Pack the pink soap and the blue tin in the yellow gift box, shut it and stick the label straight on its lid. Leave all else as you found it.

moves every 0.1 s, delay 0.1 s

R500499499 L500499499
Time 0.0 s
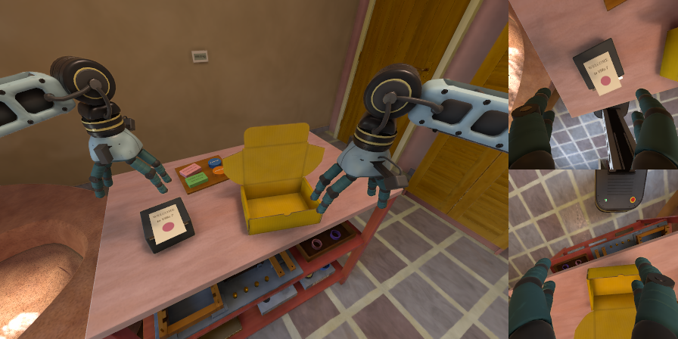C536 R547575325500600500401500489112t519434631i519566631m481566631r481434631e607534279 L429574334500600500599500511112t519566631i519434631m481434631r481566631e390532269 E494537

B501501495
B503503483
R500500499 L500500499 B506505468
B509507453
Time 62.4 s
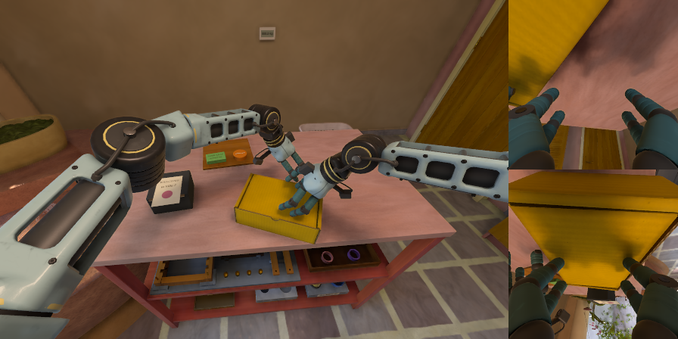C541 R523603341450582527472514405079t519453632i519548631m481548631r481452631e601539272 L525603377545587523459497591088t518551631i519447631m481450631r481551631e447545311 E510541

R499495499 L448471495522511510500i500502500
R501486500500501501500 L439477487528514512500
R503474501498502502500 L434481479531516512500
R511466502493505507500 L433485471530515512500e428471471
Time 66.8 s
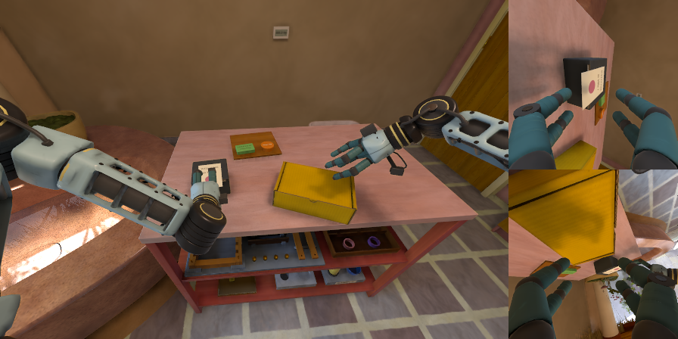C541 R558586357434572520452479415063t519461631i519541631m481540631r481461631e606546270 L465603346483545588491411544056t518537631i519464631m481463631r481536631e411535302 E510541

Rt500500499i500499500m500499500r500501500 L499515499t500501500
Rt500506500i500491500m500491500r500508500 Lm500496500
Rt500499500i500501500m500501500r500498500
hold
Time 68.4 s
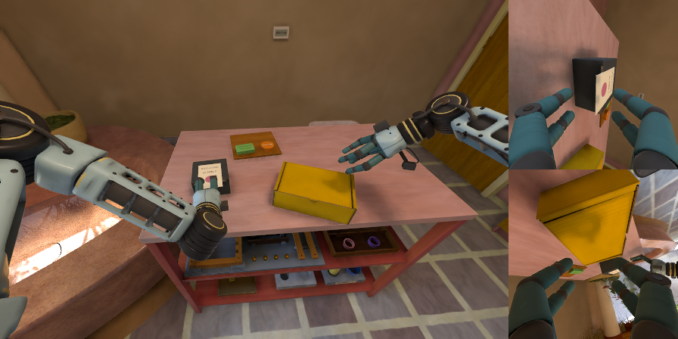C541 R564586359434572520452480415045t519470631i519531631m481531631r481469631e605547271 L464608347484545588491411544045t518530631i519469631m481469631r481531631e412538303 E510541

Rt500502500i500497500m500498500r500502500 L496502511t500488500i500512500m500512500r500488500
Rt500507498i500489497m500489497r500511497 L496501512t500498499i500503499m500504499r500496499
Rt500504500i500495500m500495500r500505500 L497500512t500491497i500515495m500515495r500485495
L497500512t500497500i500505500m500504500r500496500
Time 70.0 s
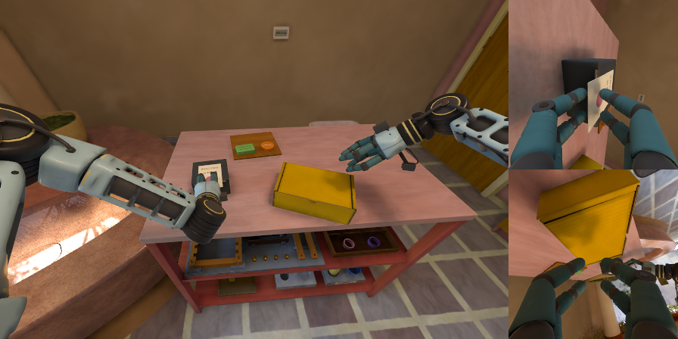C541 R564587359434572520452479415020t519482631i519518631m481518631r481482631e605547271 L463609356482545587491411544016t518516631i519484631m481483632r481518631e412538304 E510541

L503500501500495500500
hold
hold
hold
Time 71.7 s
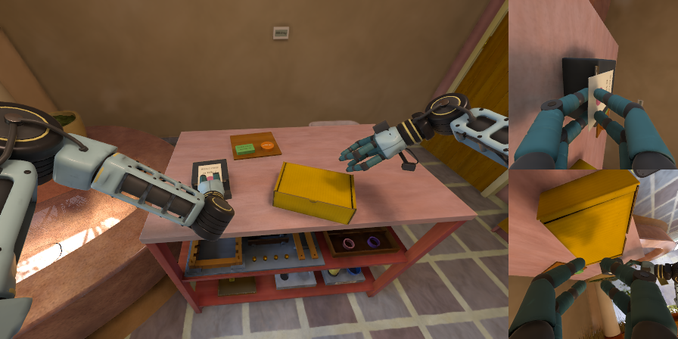C541 R564587359434572520452479415020t519482631i519518631m481518631r481482631e605547271 L464609356478545586489411544000t518507631i519493631m481493631r481508631e414539305 E510541

Lt500488495i500515493m500515493r500485493
L500499499m500514493
L500494499t500490495
L500487498
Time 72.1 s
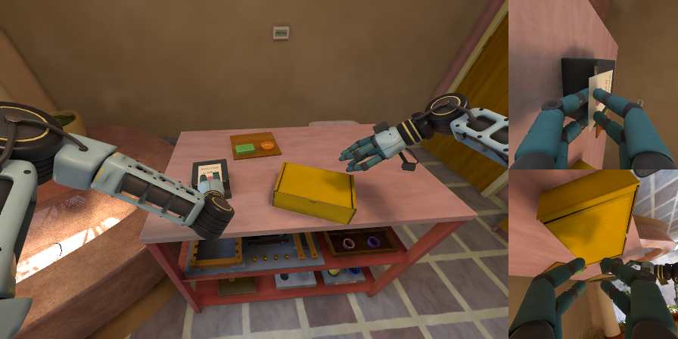C541 R564587359434572520452479415020t519482631i519518631m481518631r481482631e605547271 L464609356478545586489411544000t518506631i519494630m481494630r481507630e414539305 E510541

L500479498r500487493
L500473497
L500463497
L500456497e490478486
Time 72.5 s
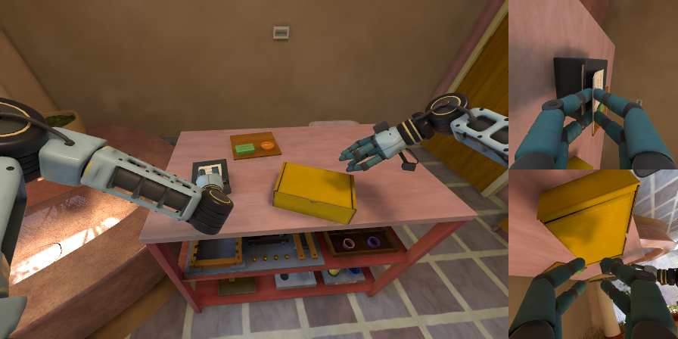C541 R564587359434572520452480415020t519482631i519518631m481518631r481482631e605547271 L464601356478545586489411544000t518506630i519494630m481495630r481507630e412535302 E510541

L505451497500501500500e492476486
L513452497500502500500e499477489
L531464497500505500500e514483499
L548480497500508500500e530489508
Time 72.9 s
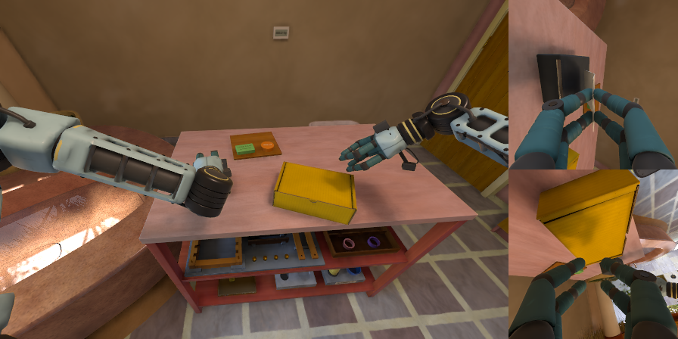C541 R564587359434572520452480415020t519482631i519518631m481518631r481482631e605547271 L468586355480546587489411544000t518506630i519494630m481495630r481507630e411528299 E510541

L560492498500511500500e542495514
L566499498500512500500e546499515
L567501497501512500500e547501514
L567502496501513500500e547504512
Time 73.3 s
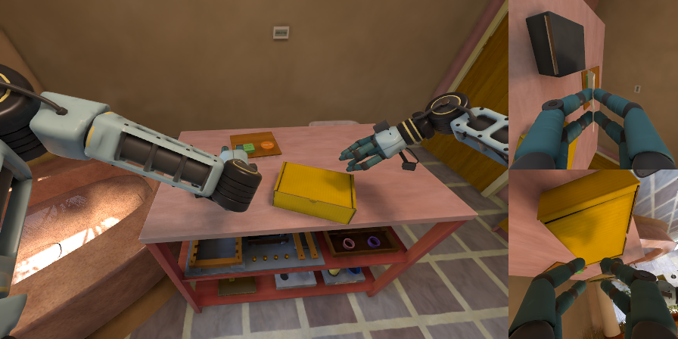C541 R564587359434572520452479415020t519482631i519518631m481518631r481482631e605547271 L485584355488546588494411545000t518506630i519494630m481495630r481507630e421526302 E510541

L567502496500513499500e547505509
L568502497500513499500
L568502498500513499500
L568502498500513499500
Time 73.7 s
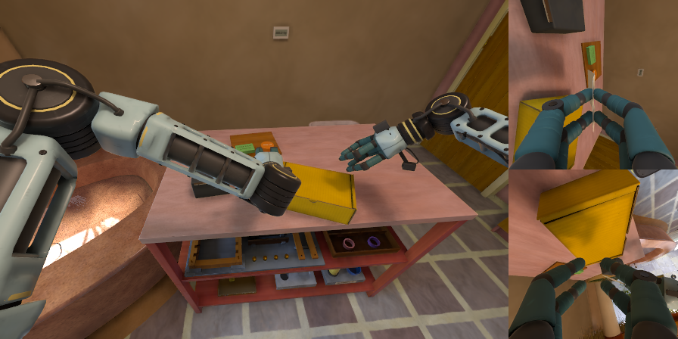C541 R564587359434572520452480415020t519482631i519518631m481518631r481482631e605547271 L507585355500546589501411546000t518506630i519494630m481495630r481507630e436527305 E510541

L567503498500513499500
L567503498500513499500e544512498
L567503498501513500500
L564503498501513500500
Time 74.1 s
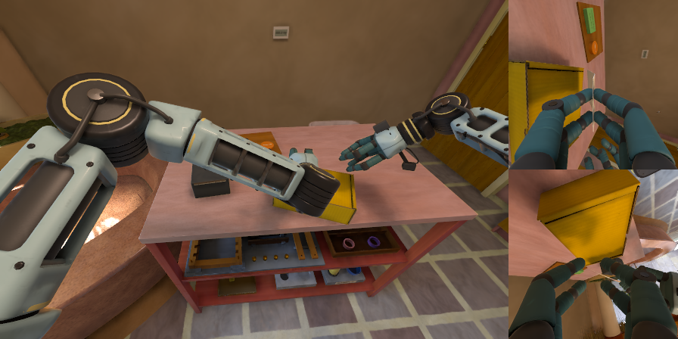C541 R564587359434572520452480415020t519482631i519518631m481518631r481482631e605547271 L532586355513546588507411545000t518506630i519494630m481495630r481507630e454531306 E510541

L546502498
L525501499500506499500
hold
L501499499
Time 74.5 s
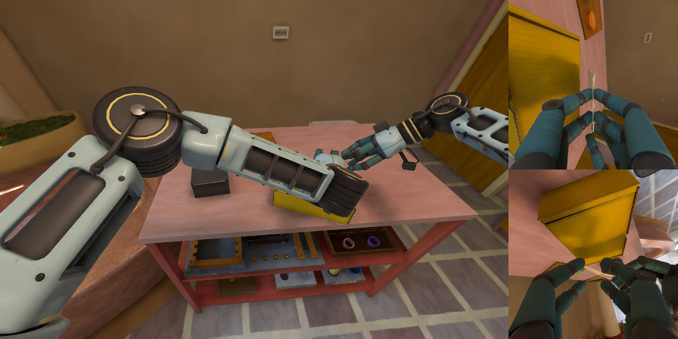C541 R563587359434572520452479415020t519482631i519518631m481518631r481482631e604547271 L544587354520546587511411544000t518506630i519494630m481495630r481507630e461534305 E510541

hold
hold
hold
L499505500
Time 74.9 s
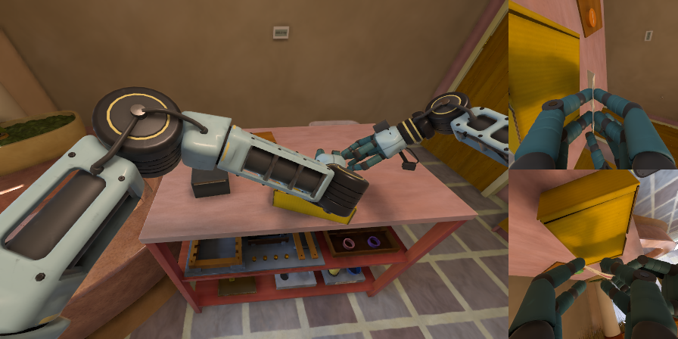C541 R564587359434572520452479415020t519482631i519518631m481518631r481482631e604547271 L544587354521546586511411544000t518506630i519494630m481495630r481507630e461534305 E510541

R497500500 L498512500
R489503505 L498519499
R480506511 L498523499
R471511516 L498523496499500500500
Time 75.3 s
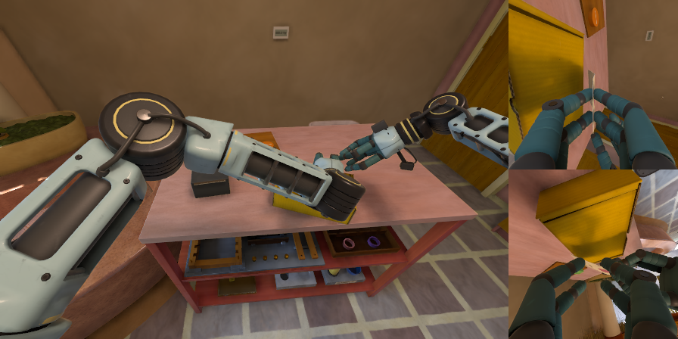C541 R561587361434572520452479415020t519482631i519518631m481518631r481482631e603547273 L544592354521546586511411544000t518506630i519494630m481495630r481507630e462537305 E510541

R465516518 L496521492498500500500
R462521517 L496518490497500501500m500512494r500486493
R462523515 L496515489496500501500
R469524511501501500500 L496513490495500501500e501501500
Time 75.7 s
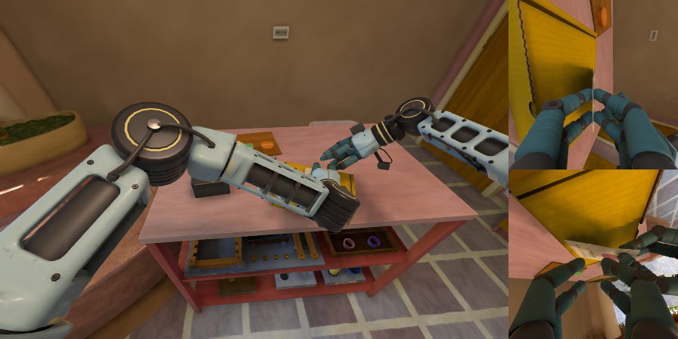C541 R550594366434572520452479415021t519482631i519518631m481518631r481482631e596550279 L544598352521548585511412547000t518506630i519494630m481495630r481507630e462540306 E510541

R477523507 L497511491494500501500e501501500
R486521503 L498507494
R493517501
R496514499
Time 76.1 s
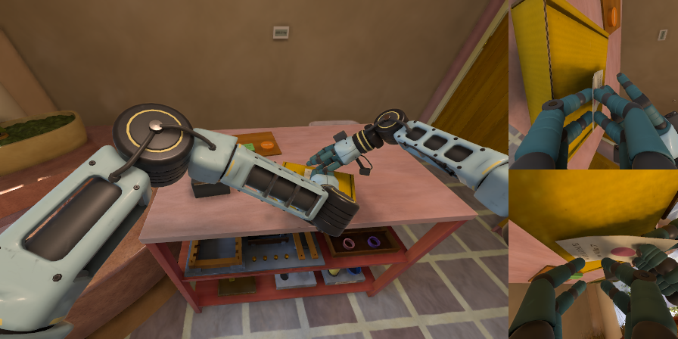C541 R545601369434572521451480415021t519482631i519518631m481518631r481482631e593554281 L543601350520553583512415551000t518506630i519494630m481495630r481507630e462540306 E510541

R498511499
R498508499
hold
Rt501496502
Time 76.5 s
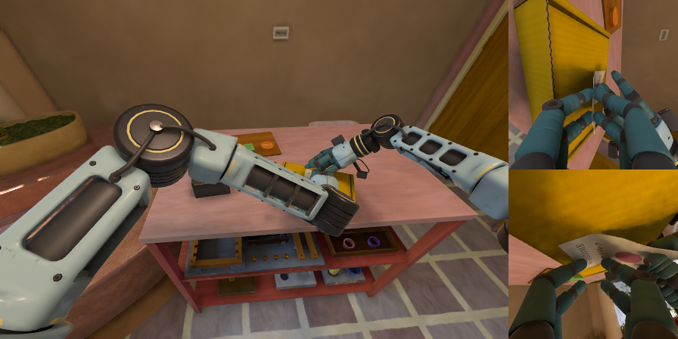C541 R544603369434572521451480415018t518485630i519518631m481518631r481482631e593555282 L543602350520553583512415551000t518506630i519495630m481495630r481507630e463540306 E510541

hold
Rt501494502
Rt501493503
Lt500495498i500507497m500506497r500493496
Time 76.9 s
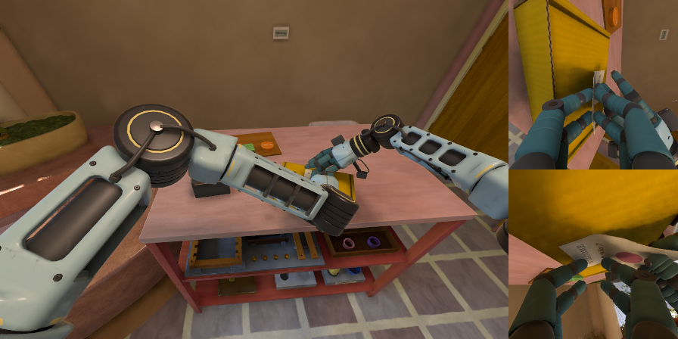C541 R544603369434572522451481415017t518485630i519518631m481518631r481482631e592555282 L543602350520553583512415551000t518506630i519495630m481495630r481507630e463540306 E510541

Rt502492503 Lt500501500i500501500m500500499r500501500
Lt500502500i500498500m500498500r500502500
Rt502491503 Lt500504500i500496500m500496500r500504500
Lt500510500i500489500m500489500r500510500
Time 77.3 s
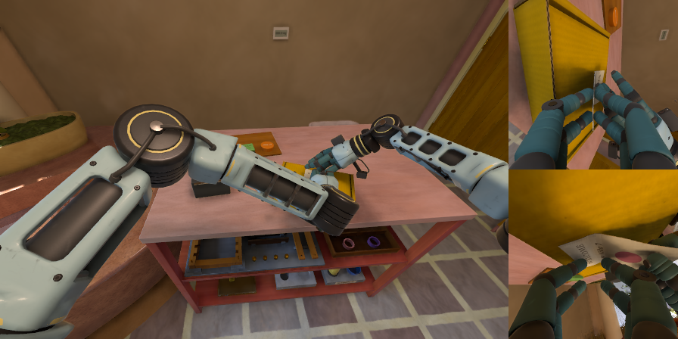C541 R544603369434572522451481415018t518484630i519518631m481518631r481482631e592555282 L543601350520553583512415551000t518508631i519493631m481493630r481508630e463540306 E510541

Rt502490503 Li500488500m500487500r500509500
Rt502490503 Li500492500m500488500
R499506499t502489503 Lm500491500r500505501
Lr500505502
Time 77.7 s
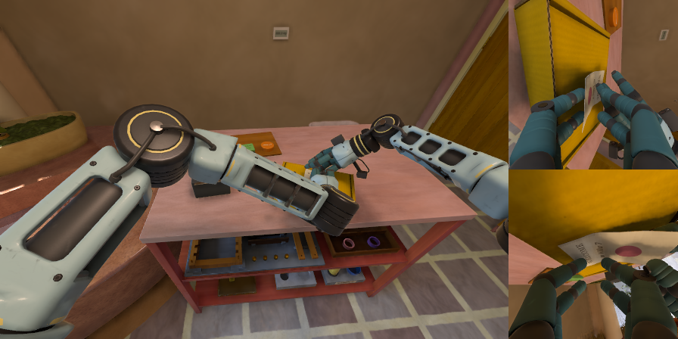C541 R545602369434572521451481415018t518484631i519518631m481518631r481482631e592555282 L543602350520553583512415551019t518518631i519482631m481479631r481514629e463540307 E510541

Rt502488503 Lr500506502
Lm500499500
Rt502487503 Lm500501500r500507502
Lr500508502
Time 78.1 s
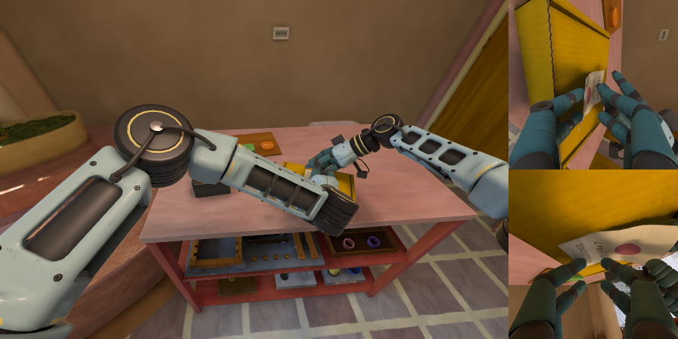C541 R545602369434572521451480415018t519483631i519518631m481518631r481482631e592555283 L543601350520553583512415551020t518518631i519482631m481477631r481515630e463540307 E510541

Rt502487503 Lm500503500
Rt502487503 L499500500m500503501r500509503
Rt502486503i500501500 L498500497499500500500m500503501r500509503
L497500493498500501500m500503501r500510503
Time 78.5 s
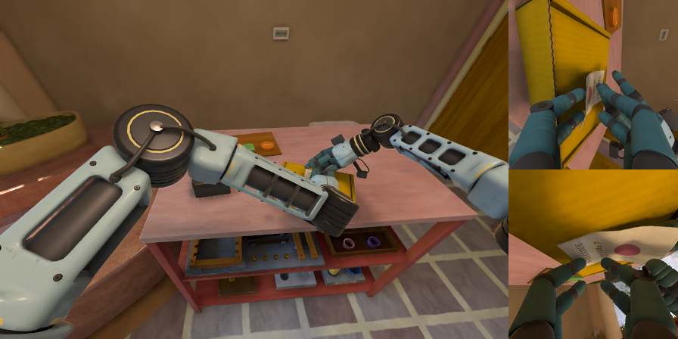C541 R544602369434572521451480415019t519483631i519518631m481518631r481482631e592555283 L543602350520553582512415551020t518518631i519482631m481480632r481516631e463540307 E510541

L496499488497500501500
Rt502486503i500501500 L495499484496500501500m500502499
Rt502485503 L494498480494500501500
Ri500501500 L494498477492501501500m500501498
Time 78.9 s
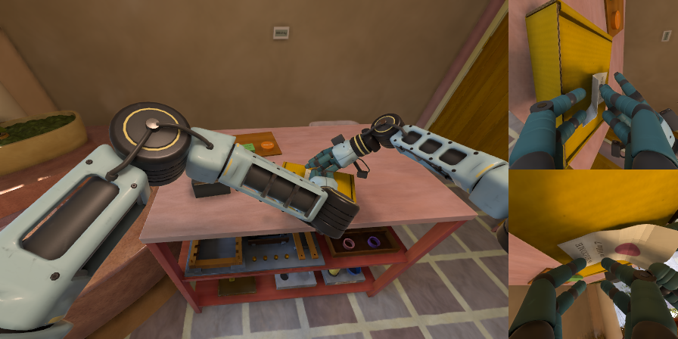C541 R545602369434572521451480415019t519483631i519519631m481518631r481482631e593554282 L542602347519555581513417554020t518518631i519482631m481483632r481523633e462539306 E510541

Rt502485503 L491497479491501502500m500499499r500496499
Ri500499500 L488496484489500503500r500494498
Ri500499500 L481493495487500503500m500499500
R500507500 L472489505485501504500
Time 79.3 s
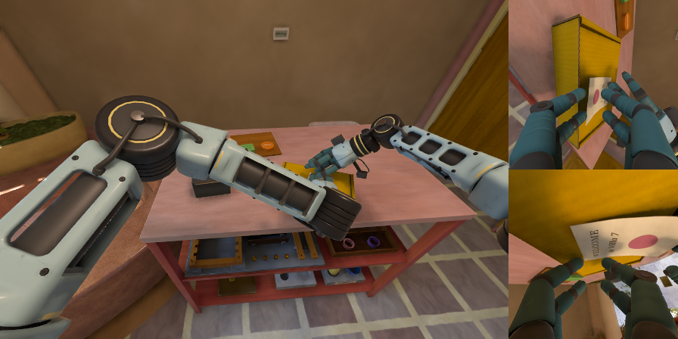C541 R544602370434572522451481415023t519479631i519519631m481518631r481482631e593555283 L539601341518563575515423562020t518518631i519482631m481483631r481521632e459538308 E510541

R500501500t502489502 L463487517486502504500m500499500
R499495499 L458486526488503503500r500499500
R496493492502500499500t501490502 L457485533489504503500e451493502
R493493482506500498500t501492502 L458484536490505503500e454496500
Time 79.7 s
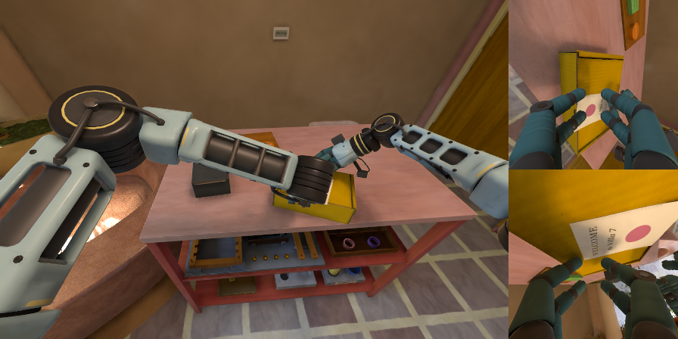C541 R544601369434572521451480415026t520476632i519518631m481518631r481482631e593554282 L527597346517575564519433572020t518518631i519482631m481482631r481519631e446535309 E510541

R490494471510500497500t500497501e532485474 L460484538490506503500e460498498
R488496466512500497500t499506499 L462484540491507503500
R489501471510500497500t499510498 L466486540492507502500
R492508481t499509498 L472488537493506502500
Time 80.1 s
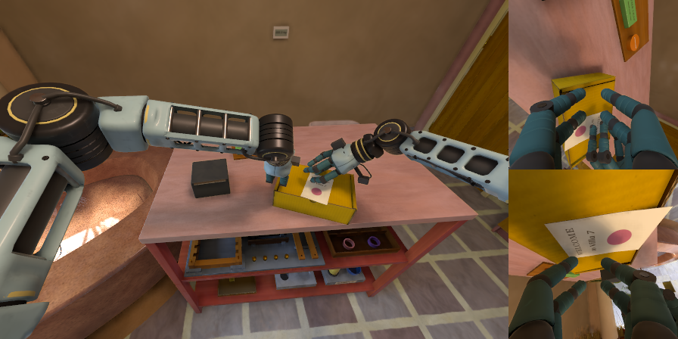C541 R541600360437572530450493414026t519476633i519518631m481518631r481482631e604549273 L513591359519583553528443578020t518518631i519482631m481482631r481518631e430534308 E510541

R496512491t499506498 L481493527
R498513496501499500500 L490496515498502501500
hold
R499505497
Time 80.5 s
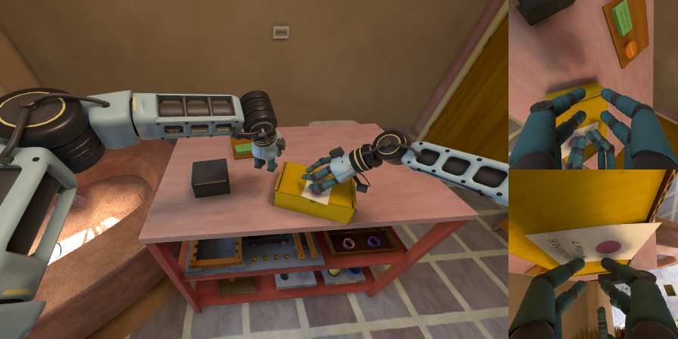C541 R540603358438571532450495413021t518481631i519518631m481518631r481482631e605550271 L509590366520585549531447579020t518518631i519482631m481482631r481518631e428535308 E510541

R498504497503500499500
R498504497507500498500t501501501
R498504496510500497500
R498504496511500496500t502501501 L499500499
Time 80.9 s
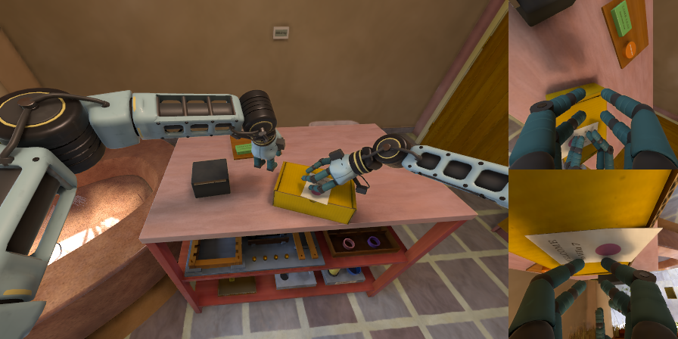C541 R540603358439570537450502413021t518481631i519518631m481518631r481482631e607549270 L509590366519585549531447579020t518518631i519482631m481482631r481518631e428535308 E510541

R498504497509499497500
hold
Rt500500499i500502501
Ri500503501
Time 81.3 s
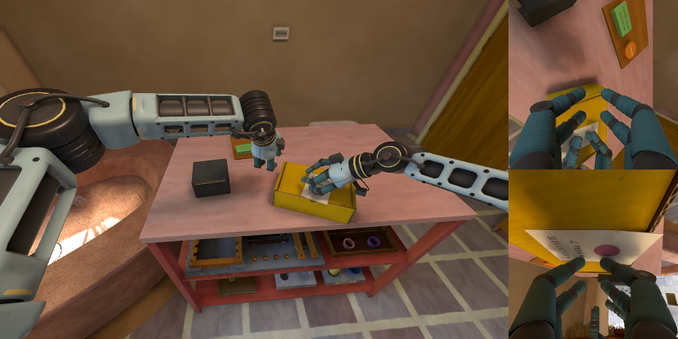C541 R540603357440568542451510413019t519482631i519517630m481518631r481482631e608549269 L509590367519585549531447579020t518518631i519482631m481482631r481518631e428535308 E510541

Ri500503502
Ri500503502
R500501500t499488500i500517502m500512500r500488500 L498496500t500512500i500488500m500488500r500512500
R500494500t499476500i500533500m500524500r500476500 L495489501t500524500i500476500m500476500r500524500
R502481499t500467500i500550497m500533500r500467500 L491478503t500533500i500466500m500467500r500533500
R505464497t500476500i500550494 L486466503
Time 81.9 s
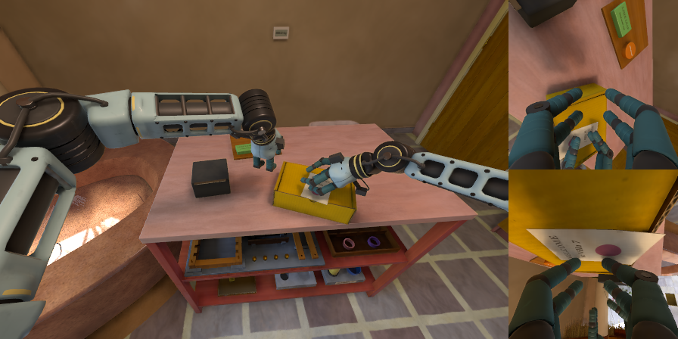C541 R540603357440568542451510413036t518471631i519523631m481527631r481473631e608549268 L508589366519585549531447579039t518528631i519473631m481473631r481527632e428535308 E510541

R516453493i500527495 L485465502
R533454487i500500501 L489476501
R549462483i500488504
R560471480 L499496500i500499500
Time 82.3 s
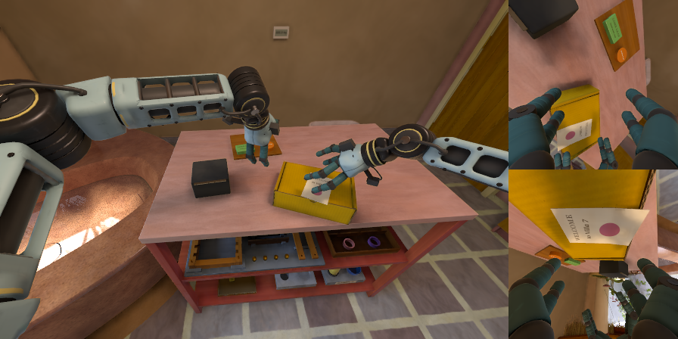C541 R547589355441569542451511414099t519448631i519563629m481552631r481448631e613545261 L504579368520585549531447579089t518553631i519447631m481448631r481552632e425532306 E510541

R566476479e520501464
R567481477499500500500i500496500
R566483478
R563486478
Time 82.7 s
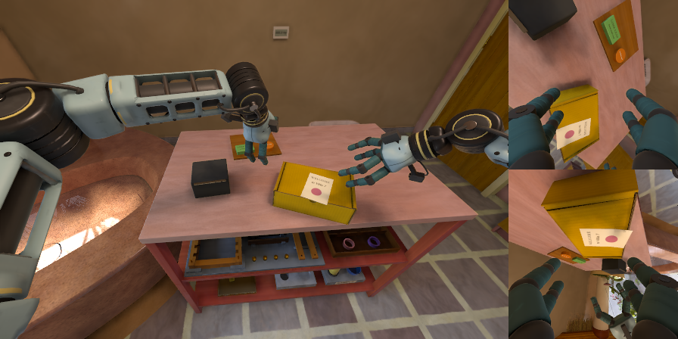C541 R567582348440568542451510414090t519447631i519554631m481553631r481447631e619546249 L504578368519585549531447579090t518553631i519447631m481448631r481553631e424532306 E510541

R551489482
R532494488
hold
hold
